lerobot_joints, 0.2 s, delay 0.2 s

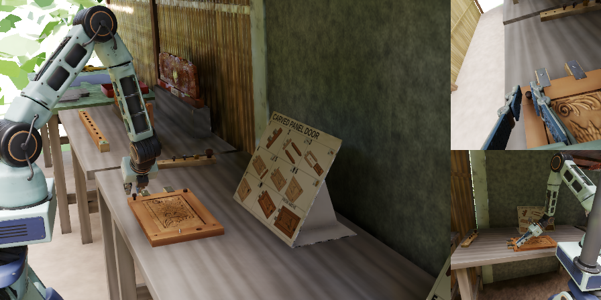R joints -32 40 -11 131 -83 -56 -167, 316 342 61, -12 77 -63, 99 15 -1, 21. Torso joints 365. Base. Camera 255 -1573 686, 18 95 -26, 98 -20 -5
{"j1.pos": -31.7, "j2.pos": 39.7, "j3.pos": -10.7, "j4.pos": 131.4, "j5.pos": -82.9, "j6.pos": -55.7, "j7.pos": -166.5, "grip.pos": 15, "t1.pos": 365.4, "forward.pos": 0.0, "left.pos": 0.0, "turn_left.pos": 0.0}

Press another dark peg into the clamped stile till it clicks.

{"j1.pos": -31.7, "j2.pos": 39.7, "j3.pos": -10.7, "j4.pos": 131.5, "j5.pos": -82.9, "j6.pos": -55.7, "j7.pos": -166.5, "grip.pos": 0, "t1.pos": 365.4, "forward.pos": 0.1, "left.pos": -0.1, "turn_left.pos": 0.0}
